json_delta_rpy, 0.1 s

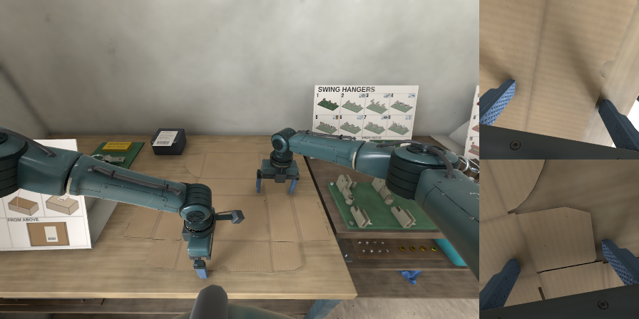R 573 -191 14, 1 2 -100, -14 -99 -3, 106. L 379 46 14, 2 0 -100, -99 14 -2, 109. Base. Camera 112 -10 540, 77 -9 -63, -12 -99 0

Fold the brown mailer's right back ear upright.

{"right": {"grip": 0.86}, "left": {"grip": 0.88}}
